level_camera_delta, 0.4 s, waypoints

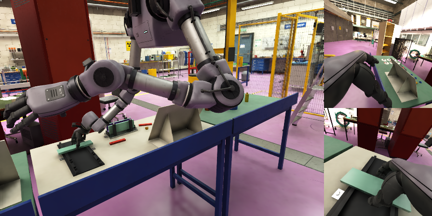R -558 530 1073, -29 93 -23, -61 1 79, 64, tips 14 7 125, 24 86 125, 5 86 125, -11 40 66, -27 38 59. L -330 142 480, -61 66 43, 72 24 65, 96, tips 15 12 123, 26 -105 124, 5 -106 125, -16 -106 122, -40 -102 103. Base. Camera 569, -1 28 96, 100 4 0

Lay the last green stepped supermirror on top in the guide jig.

R500505500500500500497t501502500i500497500m500498500r500501500l500500500 L500500500t500500500i500500500m500500500l500500500
